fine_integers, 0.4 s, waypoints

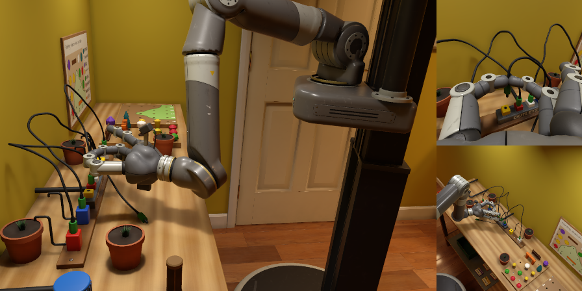R 623 350 146, 100 1 5, 1 -100 -1, 0, tips 0 -14 158, 30 106 171, 0 8 161, -30 106 170. Camera 190 1060 481, 17 -92 -35, -98 -20 6
62318,34962,14646,-21550,-1,-22728,0,0,-1353,15817,3034,10620,17058,0,804,16075,-3034,10644,17019

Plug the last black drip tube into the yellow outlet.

63647,35466,11572,-21478,-43,-22708,0,0,447,14616,3034,10505,17086,0,-1996,13974,-3034,10443,17119
